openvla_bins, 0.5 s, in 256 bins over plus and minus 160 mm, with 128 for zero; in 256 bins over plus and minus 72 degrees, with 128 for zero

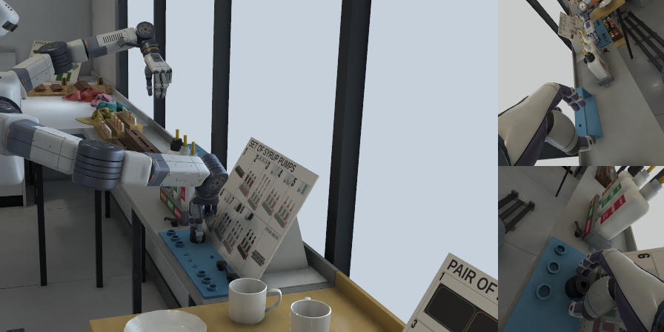R -138 178 1801, -4 97 25, -20 -25 95, 52, tips 15 13 124, 24 80 125, 6 80 125, -10 40 66, -21 39 59. L -327 -252 2350, -4 97 25, -58 -22 79, 52, tips 15 -13 124, 23 -81 126, 6 -81 125, -10 -40 66, -21 -39 59. Base. Camera 659, 4 -97 -25

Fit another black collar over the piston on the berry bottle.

128 129 128 128 128 128 96 128 135 128 128 125 128 128 125 128 128 128 127 128 128 128 128 128 128 128 128 128 139 128 128 128 128 128 128 128 128 128 128 128 128 128 128 128 128 128 128
